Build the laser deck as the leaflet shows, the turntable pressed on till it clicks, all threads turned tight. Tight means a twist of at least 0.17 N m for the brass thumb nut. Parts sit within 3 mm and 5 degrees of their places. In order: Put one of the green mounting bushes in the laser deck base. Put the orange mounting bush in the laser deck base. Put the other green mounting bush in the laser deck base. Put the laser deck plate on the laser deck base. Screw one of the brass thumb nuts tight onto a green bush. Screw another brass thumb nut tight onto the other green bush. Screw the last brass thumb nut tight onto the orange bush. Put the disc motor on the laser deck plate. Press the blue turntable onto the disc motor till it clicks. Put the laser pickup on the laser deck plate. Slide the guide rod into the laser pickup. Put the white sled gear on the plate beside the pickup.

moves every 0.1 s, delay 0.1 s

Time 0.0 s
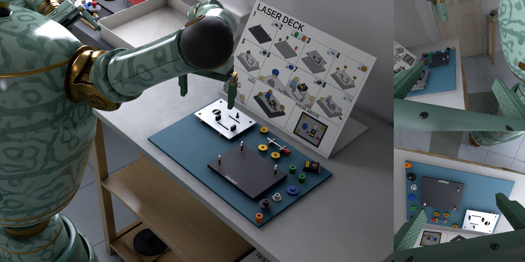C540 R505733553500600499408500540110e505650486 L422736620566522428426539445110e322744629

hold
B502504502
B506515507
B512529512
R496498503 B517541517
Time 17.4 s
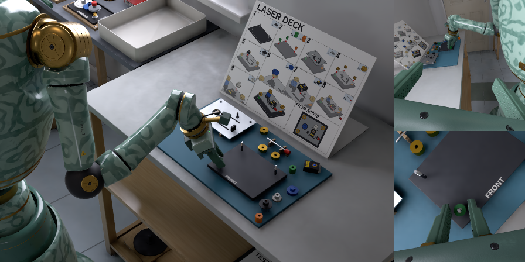C540 R515792563547588505509501400027e435765518 L385736650573522436433539437110e285744648

R495476489500503500500
R505481470500507500500e501496494
R518491452500512500500e502494490
R525498443500516500500e505492488
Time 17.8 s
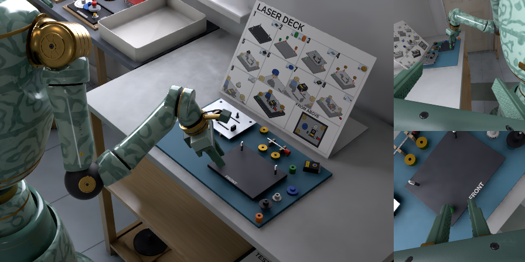C540 R517784553547588502501501400027e435764516 L384736650573522435433539437110e285744648

R526499441500516500497e508492489
R526499441500516500500e510492491
R525500444499516499500e512492492
R520504458499512499500e510494495
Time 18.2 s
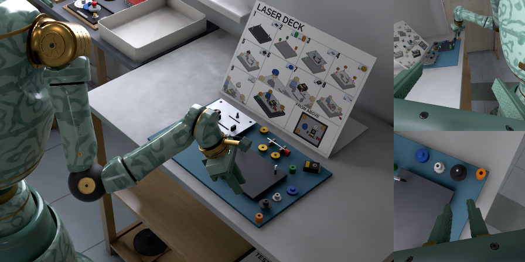C540 R528784528546588491477502403024e438760512 L384736650573522436433540437110e285744648

R514507473500507500500e507497498
R507504487
R502501496499501499500
hold
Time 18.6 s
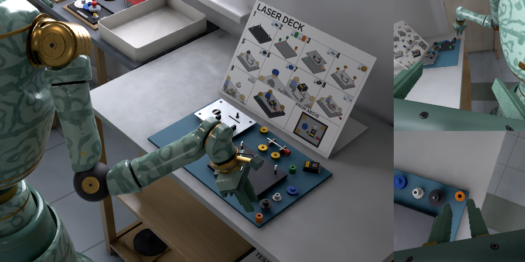C540 R534786518545588486468501405024e442758510 L385736650573522436433539437110e285743648

hold
R504506498
R508511496
R509513497
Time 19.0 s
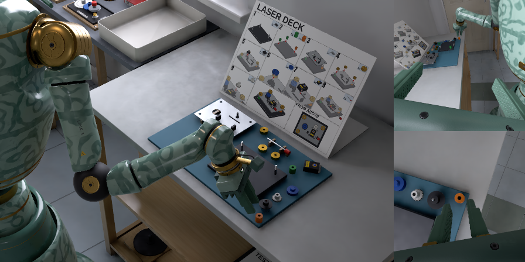C540 R535788517546588486468501405024e442759510 L385736650573522435433539437110e285743648

R508513497
R506512498499500499500
R505510498
R503507499500500500500
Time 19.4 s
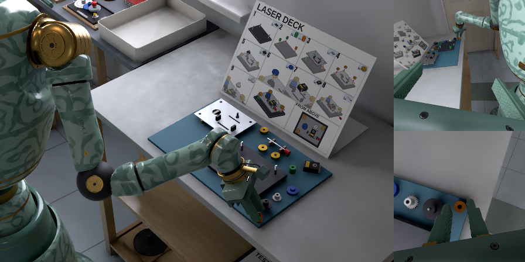C540 R538794516546587485468501405024e444758511 L385736650573522436433539437110e285743648

R502504499
R501502499
hold
R500500500
R500500500500500500476
